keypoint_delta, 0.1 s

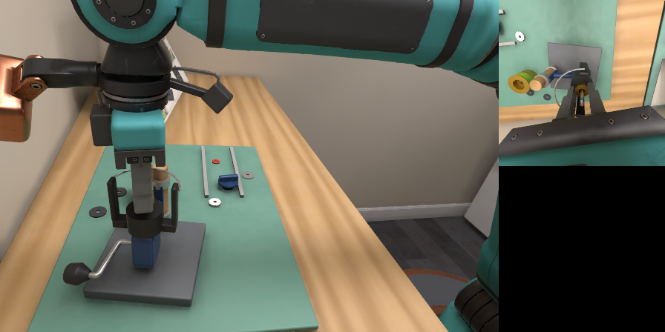R -102 257 329, 0 100 0, 30 0 -95, 22. Base. Camera 408, 6 52 85, 99 -11 0

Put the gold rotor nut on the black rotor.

R500501500503500491497500510
